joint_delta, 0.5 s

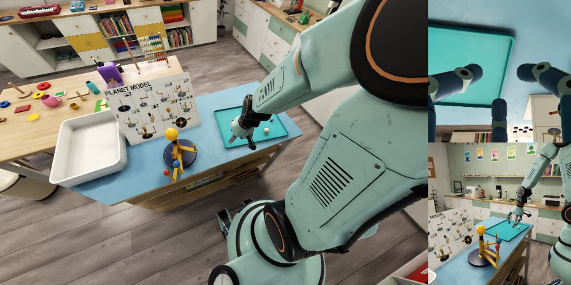R joints 9 2 140 16 14 -83, 346 -42 154, 27 1 -96, 48 86 14, 42, tips 0 -29 147, 25 15 147, -26 14 147. Torso joints 271. Base. Camera 36 186 705, 48 -19 -86, -36 -93 0

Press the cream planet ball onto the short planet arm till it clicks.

R680618419740499192500t500499500i499500500m500500500
